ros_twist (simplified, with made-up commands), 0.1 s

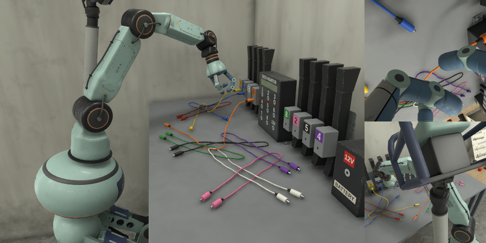R 513 169 122, 24 -33 -91, 52 -75 41, 35, tips 0 29 102, 21 12 133, -21 12 132. Base. Camera 197 -1059 447, 9 94 -33, 99 -12 -6

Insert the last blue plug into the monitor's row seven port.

twist: {linear: {x: -0.016, y: 0.023, z: -0.057}, angular: {x: 0.14, y: 0.12, z: -0.72}}
gripper: {position: 0.035}
thumb: {thumb_x: 0.000, thumb_y: 0.000, thumb_z: 0.000}
index: {index_x: 0.000, index_y: 0.000, index_z: 0.000}
middle: {middle_x: 0.000, middle_y: 0.000, middle_z: 0.000}
cmd_vel: {linear: {x: 0.000, y: 0.000}, angular: {z: 0.00}}
